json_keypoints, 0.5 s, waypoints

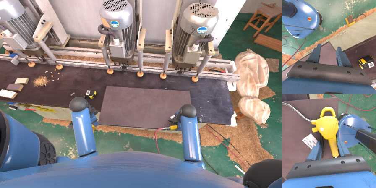R 372 -195 873, 0 0 -100, -99 -16 0, 49. L 325 319 928, 0 0 -100, 68 73 0, 50. Base. Head 6 60. Camera 97 7 1700, 50 5 -86, 11 -99 0
{"right": {"points": [371.0, -195.3, 993.0, 405.8, -189.9, 873.1, 337.3, -201.1, 872.8]}, "left": {"points": [324.8, 318.6, 1047.6, 349.0, 344.2, 927.7, 301.4, 292.8, 927.6]}, "base": [0.0, 0.0, 0.000], "head": [0.108, 1.045]}

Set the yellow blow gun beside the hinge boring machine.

{"right": {"points": [371.1, -195.3, 1003.7, 401.3, -190.6, 883.8, 341.8, -200.4, 883.6]}, "left": {"points": [324.9, 318.5, 1047.6, 349.1, 344.1, 927.7, 301.5, 292.7, 927.6]}}
